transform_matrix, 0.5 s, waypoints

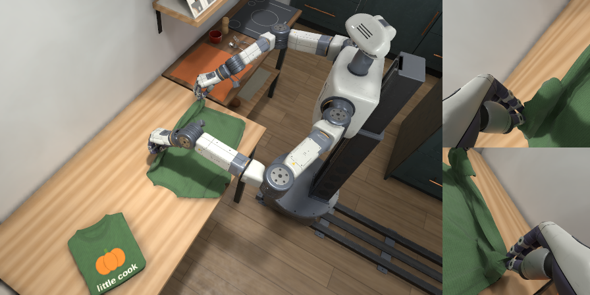R 644 146 868, 25 20 -95, 75 58 32, 0, tips 17 41 126, 24 54 126, 6 50 127, -13 47 122, -27 48 109. L 661 499 910, 23 17 -96, -95 25 -18, 0, tips 15 -39 125, 21 -54 127, 3 -50 127, -13 -47 122, -27 -49 109. Base. Camera 252 1053 1917, 15 -54 -83, -93 -37 7
right matrix: -0.616 0.746 0.252 0.644 0.787 0.582 0.202 0.146 0.003 0.323 -0.946 0.868; gripper: 0.000; thumb: 0.017 0.041 0.126; index: 0.024 0.054 0.126; middle: 0.006 0.050 0.127; ring: -0.013 0.047 0.122; little: -0.027 0.048 0.109
left matrix: -0.208 -0.951 0.228 0.661 -0.953 0.249 0.172 0.499 -0.221 -0.182 -0.958 0.910; gripper: 0.000; thumb: 0.015 -0.039 0.125; index: 0.021 -0.054 0.127; middle: 0.003 -0.050 0.127; ring: -0.013 -0.047 0.122; little: -0.027 -0.049 0.109
base: 0.000 0.000 0.000

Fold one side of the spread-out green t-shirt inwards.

right matrix: -0.575 0.777 0.255 0.617 0.818 0.546 0.182 0.148 0.003 0.313 -0.950 0.862; thumb: 0.018 0.075 0.109; index: 0.019 0.035 0.117; middle: 0.005 0.039 0.120; little: -0.027 0.049 0.109
left matrix: -0.162 -0.951 0.262 0.607 -0.977 0.193 0.096 0.500 -0.142 -0.241 -0.960 0.900; thumb: 0.016 -0.058 0.119; index: 0.020 -0.042 0.122; middle: 0.004 -0.043 0.123; ring: -0.012 -0.048 0.122; little: -0.027 -0.050 0.109
